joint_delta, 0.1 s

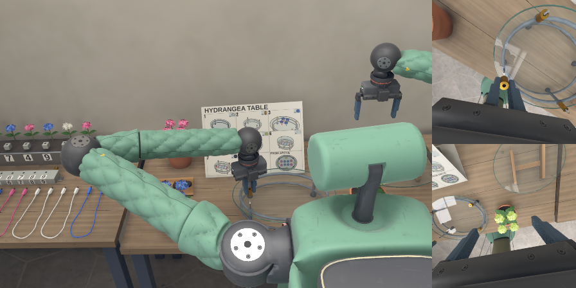R joints 111 53 -90 119 -71 99 -113, 631 -214 382, 0 0 -100, 0 -100 0, 110. L joints 111 60 -111 139 95 -80 95, 509 218 183, 0 0 -100, 31 -95 0, 16. Torso joints 590. Camera -555 257 1168, 80 5 -59, 1 -100 -7

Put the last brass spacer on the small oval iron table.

L481499492499476509503484
